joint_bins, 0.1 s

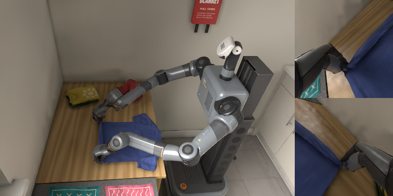R joints 55 28 -55 62 38 -49 38, 760 -113 31, 5 1 -100, 98 18 5, 0, tips 16 41 124, 24 50 125, 6 52 127, -13 48 121. L joints 55 43 -65 72 44 -44 43, 743 180 31, 5 -1 -100, -98 17 -5, 0, tips 15 -40 124, 24 -53 126, 6 -53 125, -13 -47 121. Torso joints 576. Base. Camera 659 967 1156, -14 -75 -65, -99 12 8

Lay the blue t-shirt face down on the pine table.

128 128 128 128 128 128 128 0 128 128 128 128 128 128 128 128 128 128 128 128 128 127 128 127 128 128 128 0 128 128 128 128 128 128 128 128 128 128 128 128 128 128 128 128
